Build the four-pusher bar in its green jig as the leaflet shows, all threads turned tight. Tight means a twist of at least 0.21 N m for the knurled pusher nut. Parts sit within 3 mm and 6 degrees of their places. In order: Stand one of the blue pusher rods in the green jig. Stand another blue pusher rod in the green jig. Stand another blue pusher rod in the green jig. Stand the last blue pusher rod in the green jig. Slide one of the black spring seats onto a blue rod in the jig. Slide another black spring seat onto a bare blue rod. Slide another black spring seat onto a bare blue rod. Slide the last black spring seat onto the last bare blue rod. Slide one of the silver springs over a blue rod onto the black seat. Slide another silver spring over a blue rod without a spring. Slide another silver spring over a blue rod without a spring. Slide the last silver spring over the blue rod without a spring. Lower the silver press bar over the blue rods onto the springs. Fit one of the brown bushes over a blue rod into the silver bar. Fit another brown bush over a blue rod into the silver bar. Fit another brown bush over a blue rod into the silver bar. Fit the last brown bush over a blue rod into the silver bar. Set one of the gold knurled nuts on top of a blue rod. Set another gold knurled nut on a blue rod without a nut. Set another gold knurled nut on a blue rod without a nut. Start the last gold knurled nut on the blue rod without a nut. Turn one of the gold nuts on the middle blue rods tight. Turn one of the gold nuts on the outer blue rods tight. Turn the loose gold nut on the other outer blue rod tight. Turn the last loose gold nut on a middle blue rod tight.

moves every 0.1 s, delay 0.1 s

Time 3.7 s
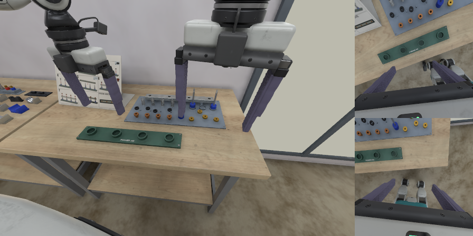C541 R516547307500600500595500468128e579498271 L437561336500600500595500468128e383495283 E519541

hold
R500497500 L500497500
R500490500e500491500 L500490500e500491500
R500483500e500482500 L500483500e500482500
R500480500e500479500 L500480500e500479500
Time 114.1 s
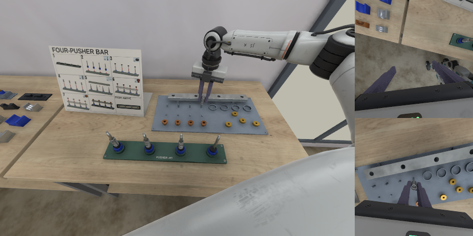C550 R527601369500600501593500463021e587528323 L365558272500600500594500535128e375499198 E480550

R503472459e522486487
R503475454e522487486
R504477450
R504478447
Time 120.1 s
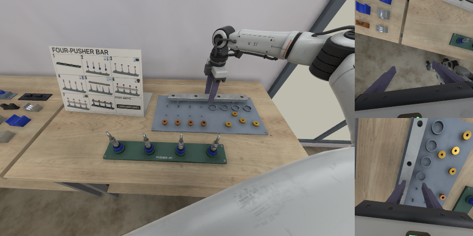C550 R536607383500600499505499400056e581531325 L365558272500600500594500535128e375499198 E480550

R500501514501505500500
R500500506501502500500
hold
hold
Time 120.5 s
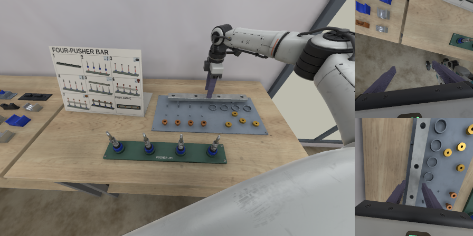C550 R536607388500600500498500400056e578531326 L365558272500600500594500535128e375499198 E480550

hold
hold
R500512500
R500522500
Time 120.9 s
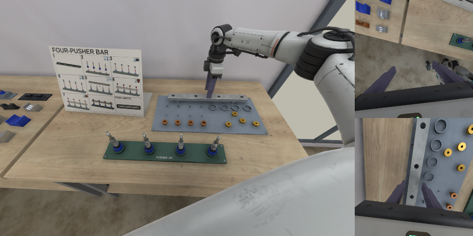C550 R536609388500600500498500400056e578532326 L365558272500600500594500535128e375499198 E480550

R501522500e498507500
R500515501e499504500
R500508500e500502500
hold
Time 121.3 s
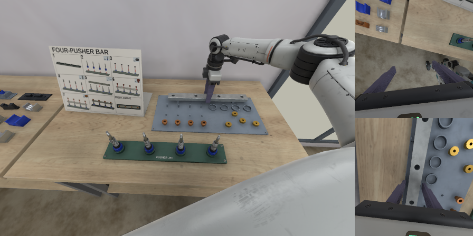C550 R536616388500600500498500400056e577535327 L365558272500600500594500535128e375499198 E480550

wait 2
R500500500500500500460
R500500500500500500460
R500500500500500500460
R500500500500500500460
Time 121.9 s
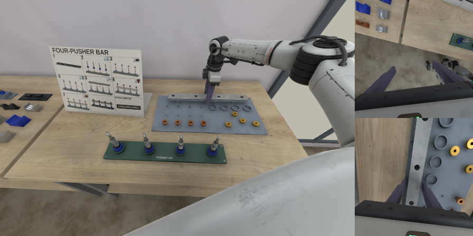C550 R536616388500600500498500400041e577535327 L365558272500600500594500535128e375499198 E480550

R500500500500500500490
R500500500500500500490
R499499499500500500490
R495494495
R490487488
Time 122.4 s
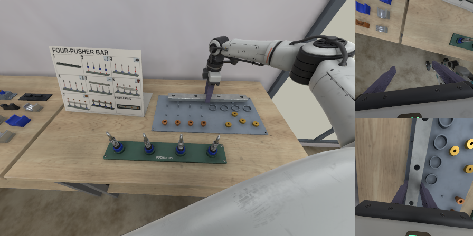C550 R536616387500600500498500400040e577534326 L365558272500600500594500535128e374499198 E480550

R481480478
R473476468
R469474463
R468475462
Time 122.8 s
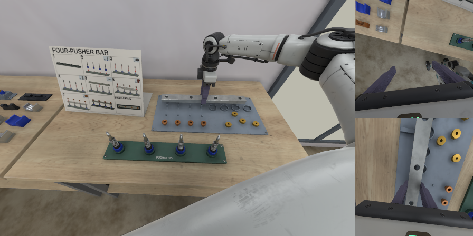C550 R526608374501600500498500400040e581530325 L365558272500600500594500535128e375499198 E480550

R467477461
R467478460e495487500
R467478460e491485501
R466479460
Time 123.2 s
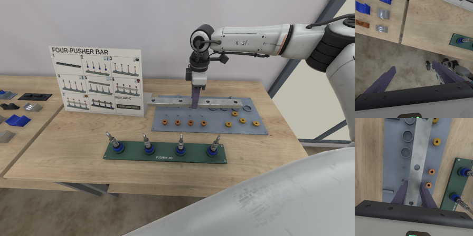C550 R511599357500600500497500400040e579524325 L365558272500600500594500535128e375498198 E480550

R466479460
R467479460
R467479460500500501500
R467479461
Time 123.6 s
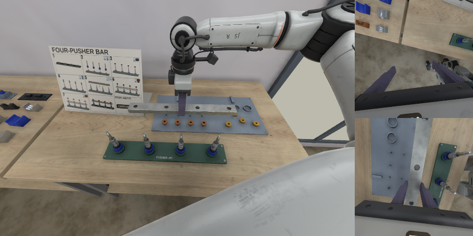C550 R497591339500600501497501400040e571519326 L365558272500600500594500535128e375498198 E480550

R471481464
R475483469e477487500
R481487477499500500500e482488499
R488490485
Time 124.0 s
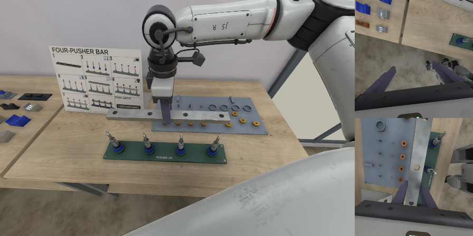C550 R486585326500600500497500400040e561514327 L365558272500600500594500535128e375498198 E480550

R494494493
hold
hold
hold
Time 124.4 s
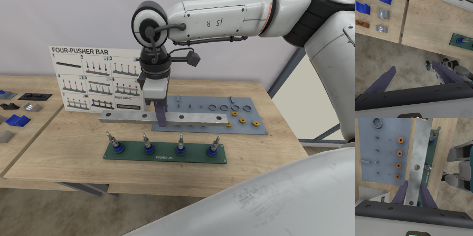C550 R484584324500600500497500400040e559513326 L365558272500600500594500535128e375499198 E480550

hold
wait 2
R500497487
R500498474
R499499471
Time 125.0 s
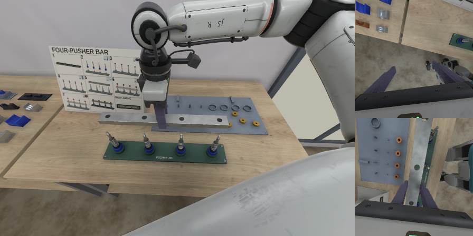C550 R484584318500600500496500400040e559513326 L365558272500600500594500535128e375499198 E480550

R499500475500499500500
R499504485
R500509494
R501513498
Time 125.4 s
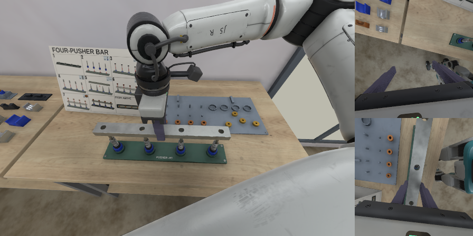C550 R484587312500600500497500400040e558513327 L365558272500600500594500535128e375499198 E480550

R500514499
R500513500
R500511500
R500506500
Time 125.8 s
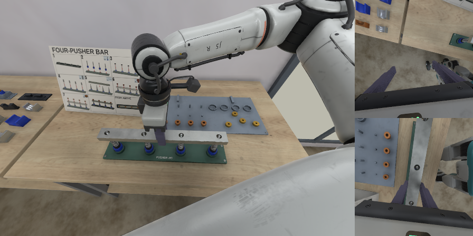C550 R484594311500600500497500400040e557517327 L365558272500600500594500535128e375499198 E480550

hold
hold
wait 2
R500498499
R500500499
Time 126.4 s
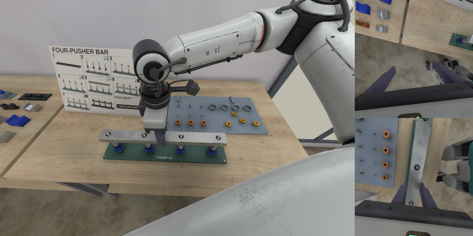C550 R484595311500600500497500400040e557517328 L365558272500600500594500535128e375499198 E480550

R500502500
R500503500
R500503500
R501501500
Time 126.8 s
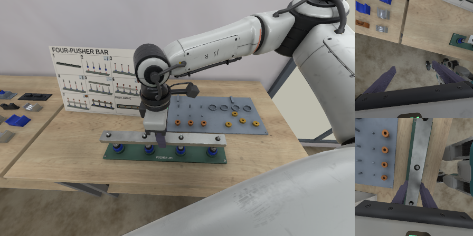C550 R484597311500600500497500400040e557518328 L365558272500600500594500535128e375499198 E480550

R500499500
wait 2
R500497500
R500495500
R500492500
R500490499
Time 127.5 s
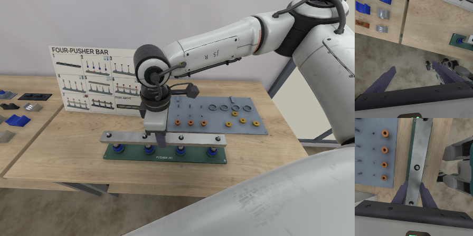C550 R484596311500600500497500400040e557518328 L365558272500600500594500535128e375499198 E480550

R500492499
hold
hold
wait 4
R500499500
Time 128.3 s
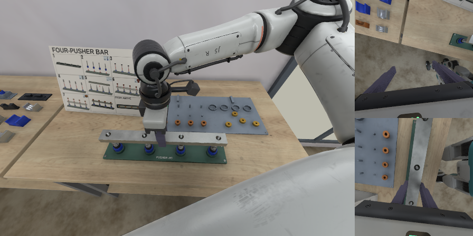C550 R484595311500600500497500400040e557517328 L365558272500600500594500535128e375499198 E480550

R500500500
R500502500
R500503500
R500503500
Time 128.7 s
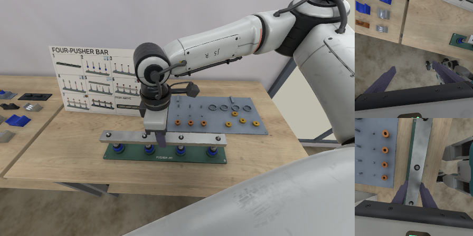C550 R484597311500600500497500400040e557518328 L365558272500600500594500535128e375499198 E480550

R500501500
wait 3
R500498500
R500496500
R500493500
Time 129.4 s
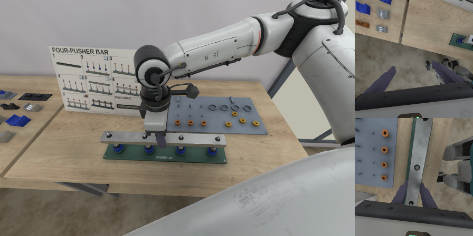C550 R484597311500600500497500400040e557519328 L365558272500600500594500535128e375499198 E480550

R500490500
hold
R499495500
Re499496499
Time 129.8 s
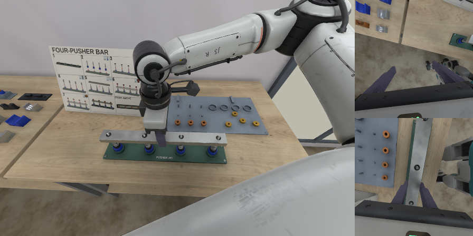C550 R484595312500600500497500400040e557518328 L365558272500600500594500535128e375499198 E480550

hold
hold
hold
hold
R501499499500501500500
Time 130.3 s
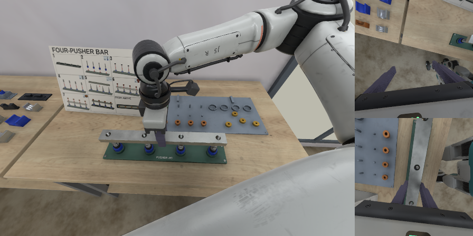C550 R484595312500600500497500400040e557517327 L365558272500600500594500535128e375499198 E480550

R501500499
R501502499
R500503500
R500502500
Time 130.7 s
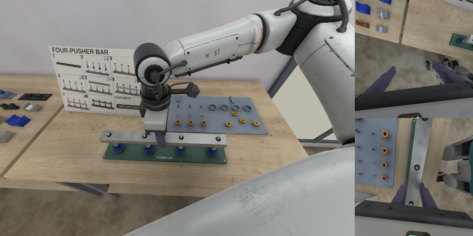C550 R484597311500600500496500400040e557518328 L365558272500600500594500535128e375499198 E480550

R500501500
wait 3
R500497500
hold
hold
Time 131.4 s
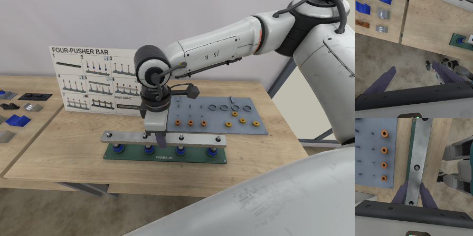C550 R484597311500600500496500400040e557518328 L365558272500600500594500535128e375499198 E480550

hold
R500500500500500500513
hold
hold
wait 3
